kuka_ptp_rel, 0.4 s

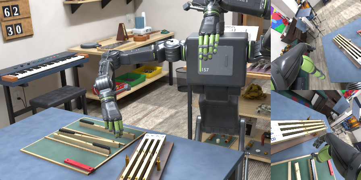R joints 71 73 -78 93 97 -50 -24, 503 -364 912, 0 -1 -100, 79 62 -1, 25, tips 15 27 124, 23 66 125, 7 66 125, -10 41 66, -21 39 60. L joints 129 17 -84 95 92 -97 78, 427 -4 1252, 0 0 -100, -100 0 0, 96, tips 15 12 123, 21 -106 124, 4 -106 125, -13 -107 122, -28 -104 102. Torso joints 418. Base. Camera 1752 185 1556, -89 -32 -32, -32 94 -5

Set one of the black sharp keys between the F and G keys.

R: PTP_REL {A1 -3.21, A2 8.22, A3 -1.29, A4 0.76, A5 -13.55, A6 6.77, A7 26.21}
L: PTP_REL {A1 -0.07, A2 0.06, A3 -0.03, A4 0.03, A5 -0.05, A6 0.05, A7 -0.03}
